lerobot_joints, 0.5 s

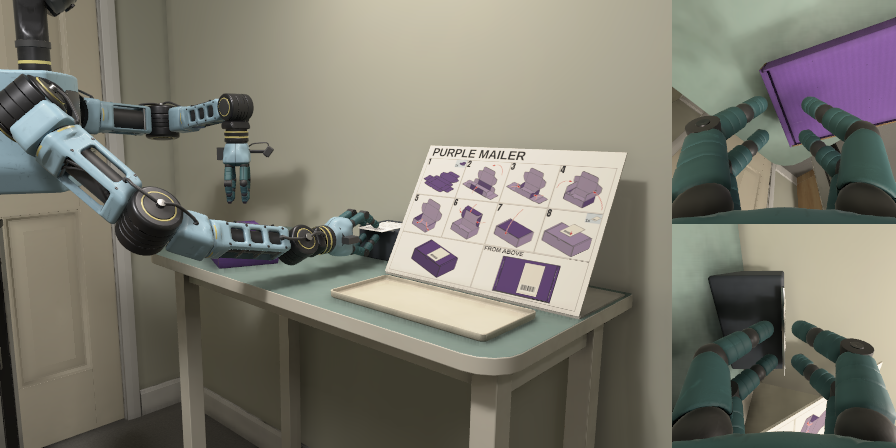R joints 41 21 -48 57 11 13 31, 730 -114 874, 87 49 0, 0 0 100, 15, tips 19 -17 130, 19 15 130, -19 15 130, -19 -14 130. L joints 82 39 -78 101 85 -98 137, 473 135 933, 0 0 -100, -25 -97 0, 30, tips 18 23 131, 19 -23 131, -19 -23 131, -19 23 131. Torso joints 653. Base. Camera 266 -1377 1126, 29 94 -17, 96 -29 0
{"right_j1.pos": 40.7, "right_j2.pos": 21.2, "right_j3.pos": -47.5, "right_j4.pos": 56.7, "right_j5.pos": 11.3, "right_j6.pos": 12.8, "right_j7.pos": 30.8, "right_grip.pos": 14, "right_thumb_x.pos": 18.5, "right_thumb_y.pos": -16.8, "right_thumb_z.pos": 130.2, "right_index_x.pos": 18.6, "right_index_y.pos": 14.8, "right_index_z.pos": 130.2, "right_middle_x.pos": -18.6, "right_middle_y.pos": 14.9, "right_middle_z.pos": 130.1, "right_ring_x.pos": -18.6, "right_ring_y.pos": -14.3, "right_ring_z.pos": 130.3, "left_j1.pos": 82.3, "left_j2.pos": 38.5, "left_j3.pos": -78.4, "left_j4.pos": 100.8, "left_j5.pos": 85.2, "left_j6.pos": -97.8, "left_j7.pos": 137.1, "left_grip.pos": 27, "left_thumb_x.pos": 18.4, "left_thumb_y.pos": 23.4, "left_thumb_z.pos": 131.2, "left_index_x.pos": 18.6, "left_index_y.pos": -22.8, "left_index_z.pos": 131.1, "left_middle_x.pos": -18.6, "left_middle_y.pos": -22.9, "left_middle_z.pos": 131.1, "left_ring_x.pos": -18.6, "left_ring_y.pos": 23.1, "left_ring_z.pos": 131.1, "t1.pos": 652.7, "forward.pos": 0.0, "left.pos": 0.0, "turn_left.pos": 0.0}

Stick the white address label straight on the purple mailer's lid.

{"right_j1.pos": 41.8, "right_j2.pos": 20.3, "right_j3.pos": -47.9, "right_j4.pos": 54.9, "right_j5.pos": 11.2, "right_j6.pos": 13.0, "right_j7.pos": 30.9, "right_grip.pos": 5, "right_thumb_x.pos": 18.5, "right_thumb_y.pos": -12.0, "right_thumb_z.pos": 130.8, "right_index_x.pos": 18.6, "right_index_y.pos": 10.8, "right_index_z.pos": 130.6, "right_middle_x.pos": -18.6, "right_middle_y.pos": 10.5, "right_middle_z.pos": 130.6, "right_ring_x.pos": -18.6, "right_ring_y.pos": -10.4, "right_ring_z.pos": 130.7, "left_j1.pos": 82.3, "left_j2.pos": 38.5, "left_j3.pos": -78.4, "left_j4.pos": 100.7, "left_j5.pos": 85.2, "left_j6.pos": -97.8, "left_j7.pos": 137.1, "left_grip.pos": 27, "left_thumb_x.pos": 19.2, "left_thumb_y.pos": 23.2, "left_thumb_z.pos": 131.0, "left_index_x.pos": 18.6, "left_index_y.pos": -23.2, "left_index_z.pos": 130.5, "left_middle_x.pos": -18.6, "left_middle_y.pos": -22.8, "left_middle_z.pos": 130.7, "left_ring_x.pos": -18.6, "left_ring_y.pos": 23.0, "left_ring_z.pos": 130.7, "t1.pos": 652.7, "forward.pos": 0.1, "left.pos": 0.2, "turn_left.pos": 0.0}
